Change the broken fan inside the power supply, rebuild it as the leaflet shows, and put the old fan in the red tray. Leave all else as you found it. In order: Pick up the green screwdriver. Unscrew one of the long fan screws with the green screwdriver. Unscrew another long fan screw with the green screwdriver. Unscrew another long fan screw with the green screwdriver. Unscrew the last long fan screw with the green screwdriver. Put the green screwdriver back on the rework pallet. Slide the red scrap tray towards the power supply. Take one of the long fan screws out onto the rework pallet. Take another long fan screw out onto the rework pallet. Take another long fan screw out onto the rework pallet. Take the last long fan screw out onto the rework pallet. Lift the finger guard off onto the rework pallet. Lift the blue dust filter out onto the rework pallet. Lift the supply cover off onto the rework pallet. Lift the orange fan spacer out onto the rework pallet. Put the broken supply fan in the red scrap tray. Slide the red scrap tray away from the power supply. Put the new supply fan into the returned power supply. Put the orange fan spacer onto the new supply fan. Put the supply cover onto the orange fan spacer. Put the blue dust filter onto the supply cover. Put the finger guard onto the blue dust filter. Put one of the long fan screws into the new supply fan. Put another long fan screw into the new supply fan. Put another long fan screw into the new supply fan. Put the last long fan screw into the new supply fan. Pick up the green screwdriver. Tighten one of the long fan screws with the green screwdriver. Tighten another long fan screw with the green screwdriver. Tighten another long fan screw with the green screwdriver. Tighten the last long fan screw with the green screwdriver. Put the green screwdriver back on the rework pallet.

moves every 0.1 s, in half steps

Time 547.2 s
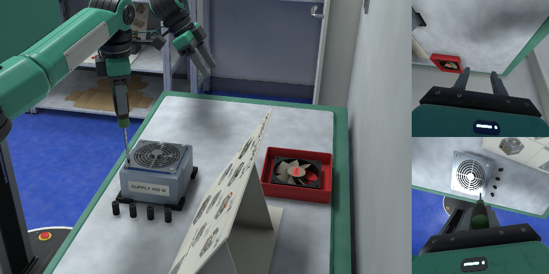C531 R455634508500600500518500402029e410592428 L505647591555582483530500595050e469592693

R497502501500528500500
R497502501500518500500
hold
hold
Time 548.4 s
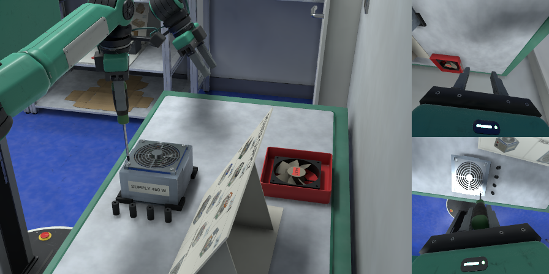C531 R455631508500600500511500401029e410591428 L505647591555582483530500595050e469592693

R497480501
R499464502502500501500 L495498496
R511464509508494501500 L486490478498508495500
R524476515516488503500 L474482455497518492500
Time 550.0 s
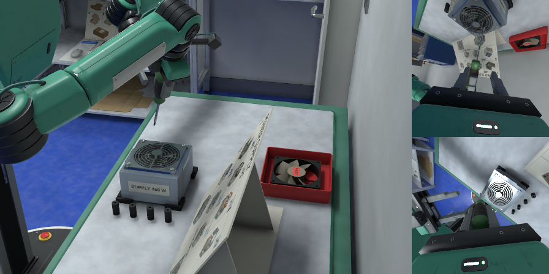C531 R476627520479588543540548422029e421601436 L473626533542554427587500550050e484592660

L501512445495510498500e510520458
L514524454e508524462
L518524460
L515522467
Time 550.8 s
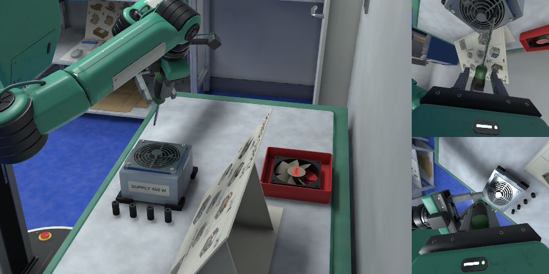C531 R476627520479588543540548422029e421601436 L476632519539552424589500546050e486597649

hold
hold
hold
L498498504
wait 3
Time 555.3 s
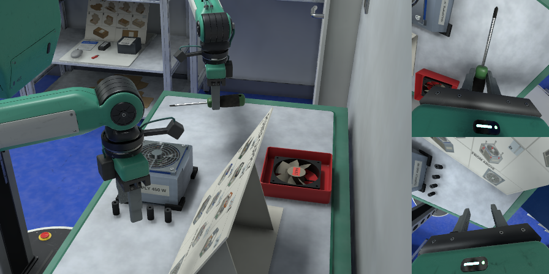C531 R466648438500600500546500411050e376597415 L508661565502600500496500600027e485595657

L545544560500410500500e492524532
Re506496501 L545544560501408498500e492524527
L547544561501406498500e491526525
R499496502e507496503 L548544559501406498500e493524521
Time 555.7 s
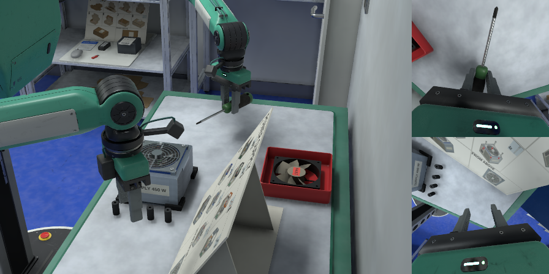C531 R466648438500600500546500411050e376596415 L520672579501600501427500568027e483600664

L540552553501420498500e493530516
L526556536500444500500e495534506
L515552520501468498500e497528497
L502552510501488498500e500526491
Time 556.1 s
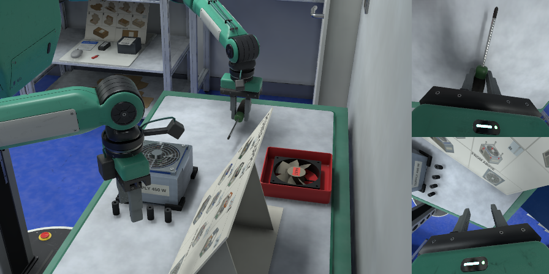C531 R466648438500600500546500411050e376596415 L527685588500600502404500528027e481606666

L497538503e500520491
L497524501e502512490
L499510502e501508494
L499502502e499508497
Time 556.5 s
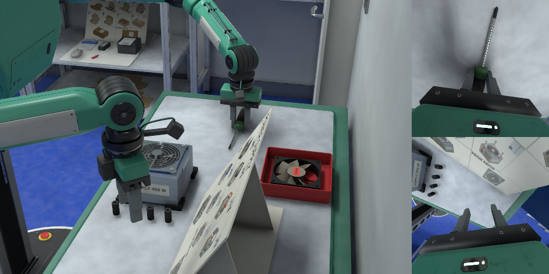C531 R466649438500600500546500411050e376597415 L526691588501600502404500527027e481609665

Le500504496
hold
hold
hold
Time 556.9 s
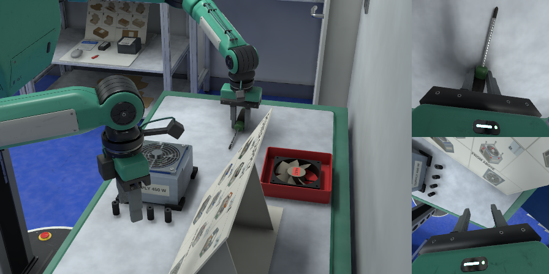C531 R466648438500600500546500411050e376596415 L527691588501600502404500527027e481609665

hold
R498496504
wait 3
L497498501500500500523
hold
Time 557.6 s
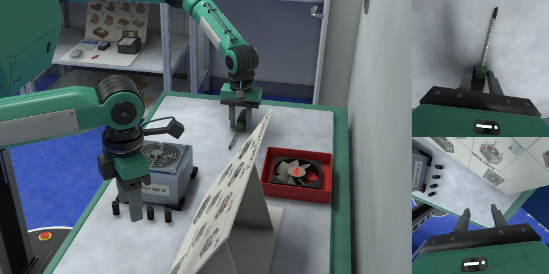C531 R466648439500600500546500411050e376596415 L526691588501600502404500527046e481609665

hold
hold
L499486502
L499464502
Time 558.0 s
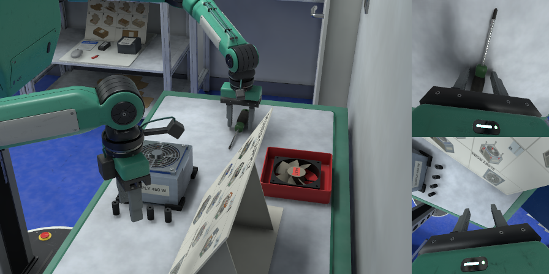C531 R466648439500600500546500411050e376596415 L526690588500600502404500527050e481609665

L498442504
L498426504e500464509
Re506508501 L499416502500500500517e501458507
L499410502e503456503
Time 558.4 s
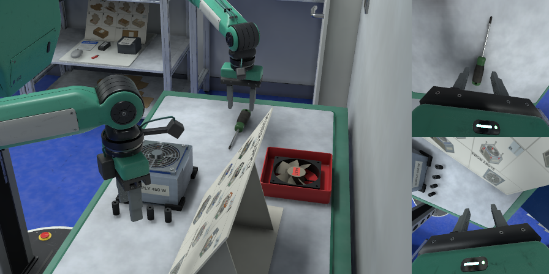C531 R466648439500600500546500411050e376596415 L527673588501600502404500527063e481601667

L497418501500500500528
L499434502
L498458504
R498498504
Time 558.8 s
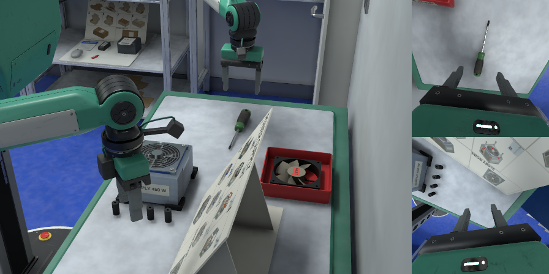C531 R466648439500600500546500411050e376598415 L527661588501600502404501527079e481595669

hold
L499500502
hold
hold
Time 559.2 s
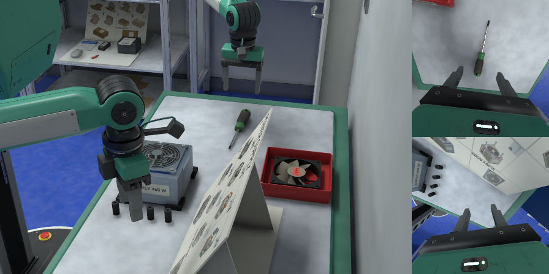C531 R466648439500600500546500411050e376598415 L527661588501600502404500527079e481595669

hold
hold
hold
hold
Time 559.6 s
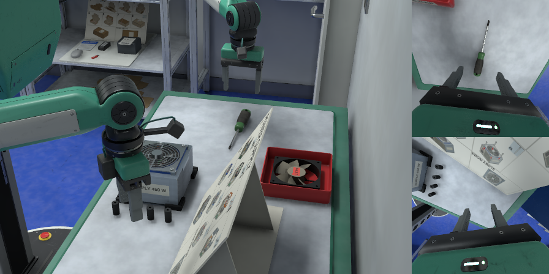C531 R466648439500600500546500411050e376598415 L527661588501600502404500527079e481595669

hold
hold
hold
hold
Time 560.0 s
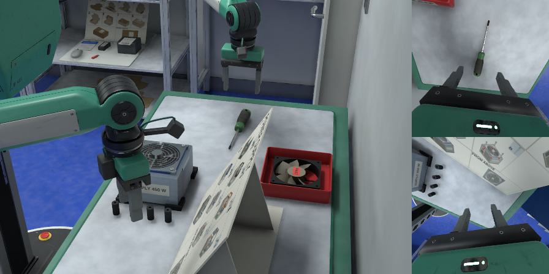C531 R466648439500600500546500411050e376598415 L527661588501600502404500527079e481595669

done
